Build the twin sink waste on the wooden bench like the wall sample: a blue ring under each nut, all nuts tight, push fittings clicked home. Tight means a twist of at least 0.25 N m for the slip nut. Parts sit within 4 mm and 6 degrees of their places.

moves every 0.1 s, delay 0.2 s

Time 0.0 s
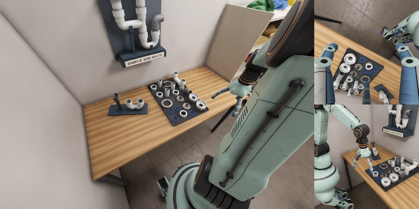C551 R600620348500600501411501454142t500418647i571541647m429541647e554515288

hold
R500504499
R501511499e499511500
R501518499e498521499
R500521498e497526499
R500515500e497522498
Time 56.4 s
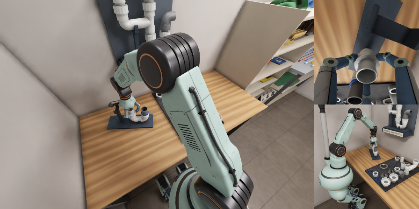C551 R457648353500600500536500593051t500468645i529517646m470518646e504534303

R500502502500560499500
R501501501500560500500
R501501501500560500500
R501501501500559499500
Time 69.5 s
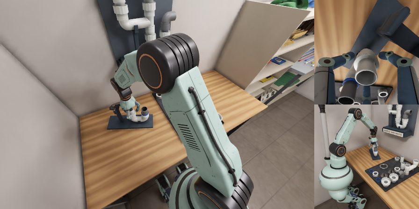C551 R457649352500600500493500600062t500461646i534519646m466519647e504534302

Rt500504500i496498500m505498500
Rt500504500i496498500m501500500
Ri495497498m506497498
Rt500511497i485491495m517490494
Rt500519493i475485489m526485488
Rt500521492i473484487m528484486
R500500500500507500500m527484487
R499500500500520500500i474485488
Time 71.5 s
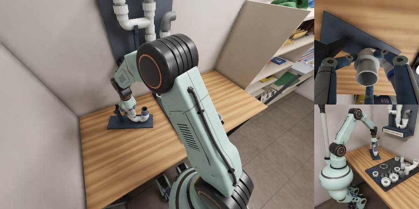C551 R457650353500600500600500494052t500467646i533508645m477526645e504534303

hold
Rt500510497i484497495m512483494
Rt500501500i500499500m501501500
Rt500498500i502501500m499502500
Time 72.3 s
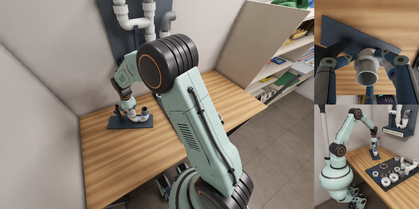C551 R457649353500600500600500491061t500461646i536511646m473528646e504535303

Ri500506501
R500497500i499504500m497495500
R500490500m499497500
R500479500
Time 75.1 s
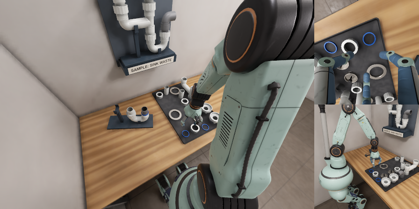C551 R554655338499600500404499528070t500457647i537521646m463522647e543518295

R523516497500491499500
R513510499500497499500
hold
hold
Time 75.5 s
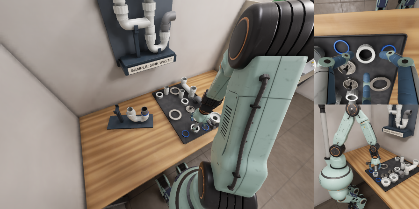C551 R564662336500600500400500510070t500457647i537521646m463522647e548522302

hold
hold
hold
R500505500
R500511499
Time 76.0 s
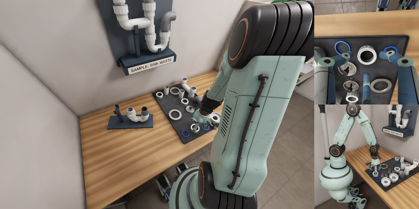C551 R565662336500600500400500510070t500457647i537521646m463522647e548522302

R500517499
R499520500
R499517500
R500512500
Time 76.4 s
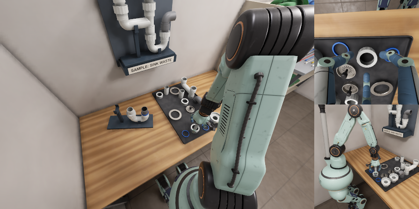C551 R565668336500600499400500510070t500457647i537521646m463522647e549526308

hold
R500502500
R500500500
hold
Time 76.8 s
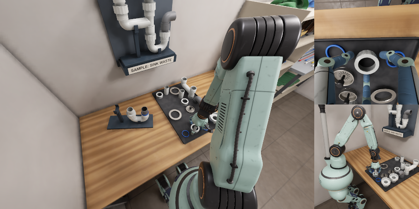C551 R565672336500600499400500510070t500457647i537521646m463522647e550528311

Rt500505500i496498500m504497500
hold
Rt500505500i496498500m504497500
Rt500506500i496498500m505498500
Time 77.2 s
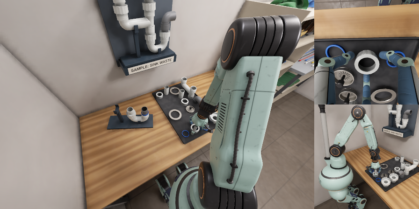C551 R565672336500600500400500510064t500461647i535520646m465520647e550528311

Rt500506500i496498500m505498500
Rt500506500i496498500m505498500
Rt500501500i499500500m501499500
Rt500514495i483490494m517489493
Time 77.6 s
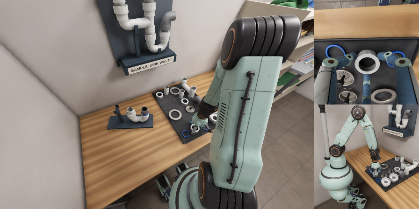C551 R565672336500600500400500510056t500466647i532519647m469519647e550528311

Rt500527488i467481483m533480482
Rt500537481i458475472m543474471
R500499500
R500493500t500535482i459476474
R498486500500499500500
R488479501500495500500
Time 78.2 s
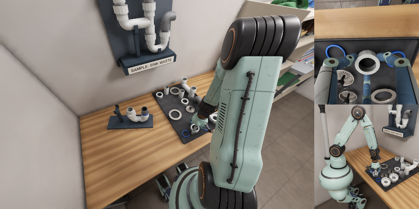C551 R565672336500600499400500510051t500468646i530517645m471518646e550527310

R476473503500491500500
R466472504500481500500
R460473505500472501500
R457475505500467501500
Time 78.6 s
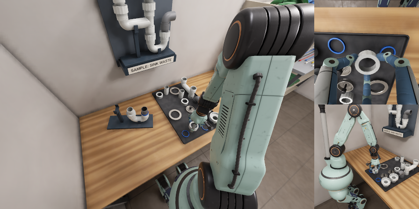C551 R557662337500600500400500499051t500469646i530517646m471518646e543521300

R456476505500465501500
R455477505500465501500
R455478506500465501500
R455479505500465501500
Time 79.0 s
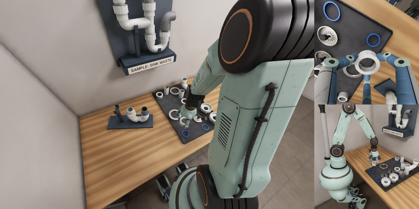C551 R539651339500600500413500451051t500469646i530517646m471518646e536516290

R455480505500465501500
R454481505499465501500
R454482506499465501500
R454483506500466501500
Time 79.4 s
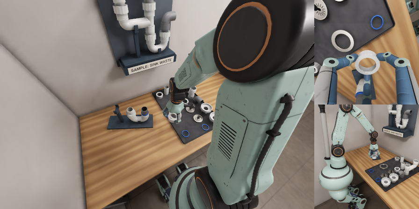C551 R519642342500600500450500413051t500469646i530517646m471518646e532515285

R453483506500465501500
R453485505500465501500
R453487505500467501500
R453489506500472501500
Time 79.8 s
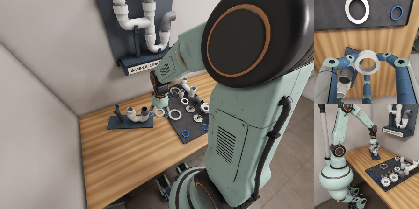C551 R498634344501600500501500400051t500469646i530517646m471518646e527516286

R456492505500479501500
R467496504500488501500
R479498502t500534482i459477473m541473471
R490499501
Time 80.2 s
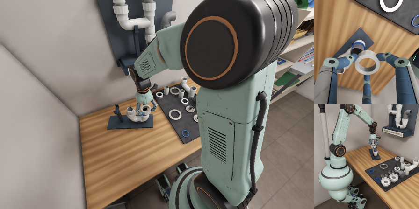C551 R479630347500600500538500408051t500469646i530517646m471518646e521519289

R497500500500500500500
hold
hold
hold
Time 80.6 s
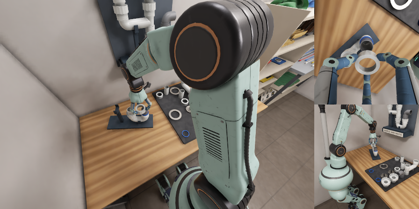C551 R475630347500600500540500408051t500469646i529518645m470518646e519520290

R504500506
R507501511500500501500
R509503514
R509504514
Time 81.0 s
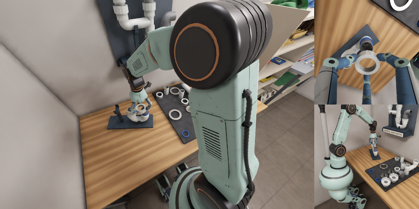C551 R477630349500600500540500408051t500469646i529518645m470518646e520520291

R507506510
R503508505
R501507501
R500506500
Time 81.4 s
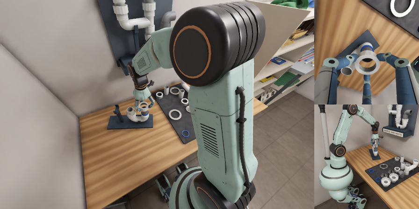C551 R479632354499600500540500408051t500469646i529518645m470518646e519522294

R500507500
R500508500
R500508500
R500509500
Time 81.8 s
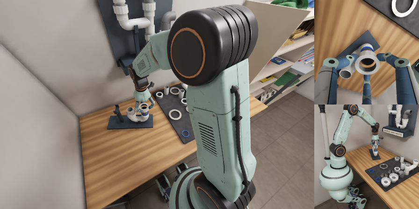C551 R479635354499600500540500408051t500469646i529518645m470518646e519523295

R500514500
R500518500
R500521500
R500520500
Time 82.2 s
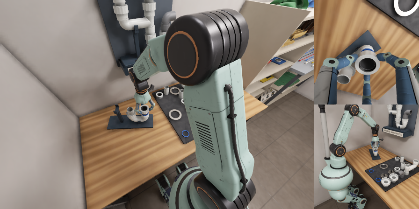C551 R479641354500600500540500408051t500469646i529518645m470518646e517525298

R500516499
R500511499
R500505500
hold
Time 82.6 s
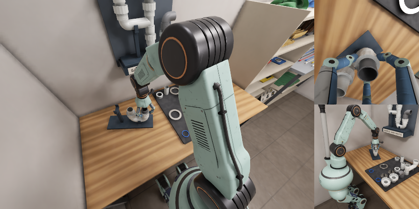C551 R479648354499600500540500408051t500469646i529518645m470518646e515527300

hold
R500504500500515500500
R500504500500531500500
R500504499499545500500
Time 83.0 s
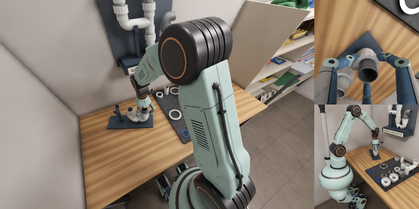C551 R479648354499600501532501405051t500469646i529518645m470518646e515527301

R500504500499555500500
R500504500500560499500
R500503499500560499500
R499503500500561500500
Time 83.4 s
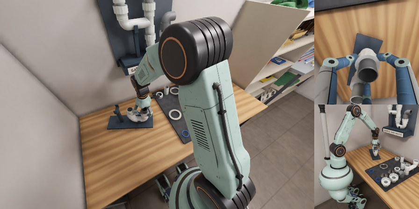C551 R479648354500600501458500409051t500469645i529518645m470518646e515527301

R499503500499560500500
R499503500500560500500
R499503500500561500500
R499503500500561500500
